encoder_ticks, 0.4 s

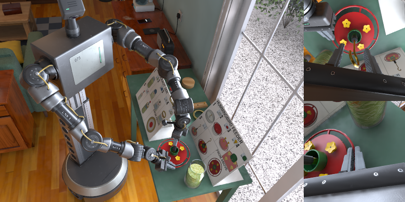R joints 46 0 -71 43 -14 -18 -117, 683 41 37, 59 45 -68, 49 -86 -14, 5. L joints 83 3 -105 45 -74 5 147, 635 126 167, 0 0 -100, -22 98 0, 48. Torso joints 935. Camera 941 -637 1324, -37 57 -73, 80 59 6
2577,2052,1242,2536,1889,1841,717,5,2988,2081,855,2565,1205,2109,3716,48,935

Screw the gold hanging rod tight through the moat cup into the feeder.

2577,2052,1242,2536,1888,1841,717,0,2975,2084,896,2553,1184,2075,3842,8,935
